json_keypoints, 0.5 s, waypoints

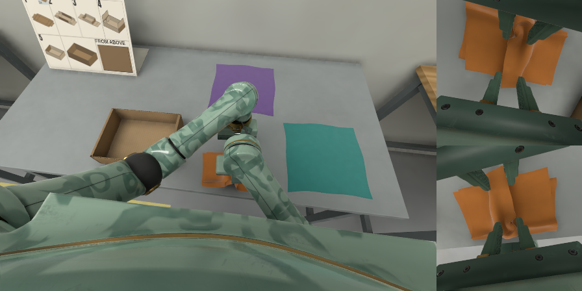R 313 -21 842, 19 1 -98, 9 -100 1, 27. L 390 -13 840, -18 -1 -98, -7 100 0, 29. Base. Head 7 63. Camera 113 8 1400, 45 5 -89, 12 -99 0
{"right": {"points": [289.7, -22.2, 959.7, 310.6, 2.5, 841.8, 314.7, -44.1, 842.0]}, "left": {"points": [411.7, -11.8, 958.1, 388.6, 11.0, 840.1, 392.2, -37.5, 840.0]}, "base": [0.0, 0.0, 0.000], "head": [0.120, 1.099]}

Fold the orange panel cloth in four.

{"right": {"points": [293.5, -32.0, 987.1, 303.8, -5.2, 867.6, 320.9, -56.1, 869.7]}, "left": {"points": [404.8, -1.5, 986.1, 381.4, 22.1, 867.7, 398.8, -28.7, 866.3]}, "base": [-0.1, -0.2, 0.000]}
